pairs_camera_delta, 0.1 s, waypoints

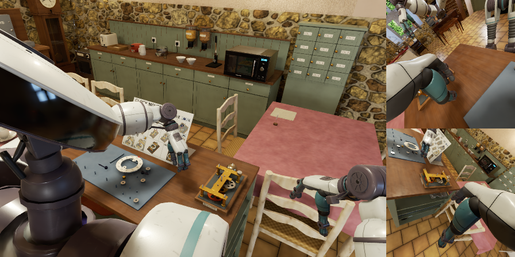R 364 261 743, -3 86 50, -21 -50 84, 119, tips 21 -14 152, 30 130 154, 6 130 155. L -71 173 1115, 0 87 49, -62 -38 68, 31, tips 21 -32 153, 34 -84 154, 9 -83 155. Base. Camera 837, 3 -86 -50

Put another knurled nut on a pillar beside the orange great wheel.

R: position x=+0 y=+0 z=+0 rotation rx=-0.1 ry=+0.0 rz=-0.1 thumb thumb_x=+0 thumb_y=+0 thumb_z=+0 index index_x=+0 index_y=+0 index_z=+0 | L: position x=-54 y=+0 z=+0 rotation rx=-0.2 ry=-1.4 rz=-0.2 thumb thumb_x=+0 thumb_y=+0 thumb_z=+0 index index_x=+0 index_y=+0 index_z=+0 middle middle_x=+0 middle_y=+0 middle_z=+0 | base forward=+0 left=+0 turn_left=+0.0
